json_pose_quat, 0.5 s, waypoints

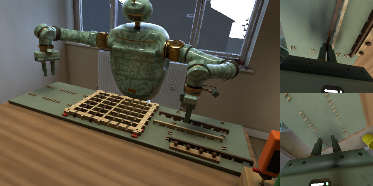R 480 -359 905, 0 0 -100, 93 -36 0, 30. L 490 395 844, 1 0 -100, 100 -5 1, 7. Base. Camera 1196 416 1231, -87 -30 -39, -36 93 8
{"right": {"position": [0.480, -0.359, 0.905], "rotation": [0.001, 0.824, 0.567, 0.002], "gripper": 0.030}, "left": {"position": [0.490, 0.395, 0.844], "rotation": [0.002, 0.723, 0.691, 0.003], "gripper": 0.007}, "base": [0.000, 0.000, 0.000]}

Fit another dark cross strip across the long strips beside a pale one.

{"left": {"position": [0.484, 0.286, 0.853], "rotation": [0.001, 0.883, 0.469, 0.000], "gripper": 0.000}}
